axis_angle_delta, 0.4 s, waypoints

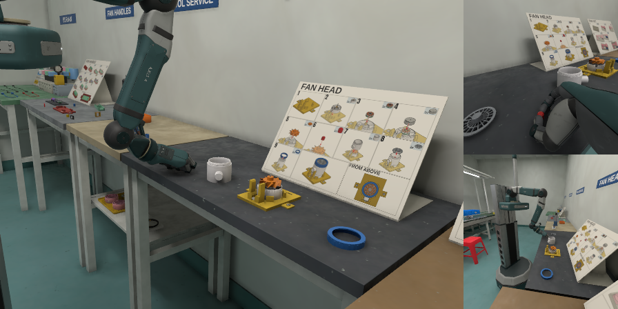R 450 162 -3, 31 64 -70, 90 -43 1, 1, tips 19 35 106, 19 58 107, 6 44 67. Base. Camera 321 -860 343, 26 93 -27, 97 -26 4

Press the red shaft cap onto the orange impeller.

position: 0.0 0.0 1.0; rotation: -0.03 0.55 -0.84 0.5; gripper: 0.0; thumb: 0.0 0.3 -0.2; index: 0.1 -0.4 -0.2; middle: 0.0 0.1 -0.4
base: 0.0 0.0 0.0
